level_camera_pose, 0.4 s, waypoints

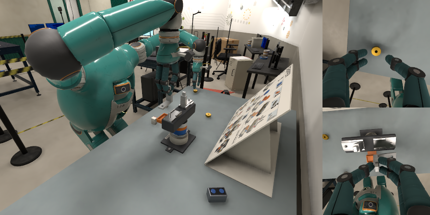R 22 212 494, 0 100 -1, -60 0 -80, 7, tips 0 -12 145, 12 12 146, -12 12 147. L 211 382 947, 0 100 -1, -41 -1 -91, 38, tips 0 28 145, 12 -27 146, -12 -27 147. Base. Camera 433, -1 50 87, 100 2 0
R505553373500600499440500420007t500500500i500500500m500500500 L553595487500600499459499409038t500500500i500500500m500500500 B500500500

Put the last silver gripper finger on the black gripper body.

R511554369498600496437496423000t500509496i500493497m500492496
